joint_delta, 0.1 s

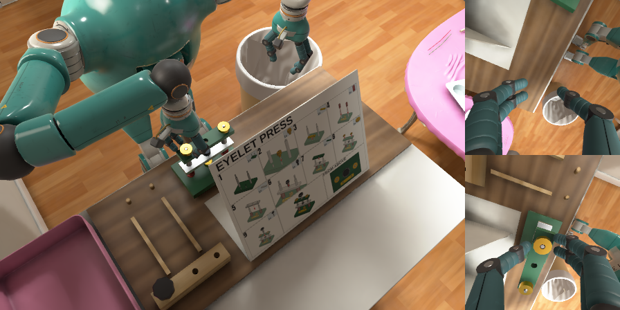R joints 127 64 -70 120 109 -94 -117, 416 -103 171, 0 0 -100, -93 -37 -1, 35, tips 0 -27 146, 12 25 147, -12 25 147. L joints 142 92 -83 129 -60 94 -90, 374 232 214, 0 0 -100, -93 -37 0, 46, tips 0 32 145, 12 -31 146, -12 -31 146. Torso joints 343. Base. Camera 834 -287 900, -40 31 -86, 60 80 1

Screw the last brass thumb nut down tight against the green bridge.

R471493535498491479226501t500500500i500500500m500499500 L499500499500499499500501t500499500i500500500m500500500
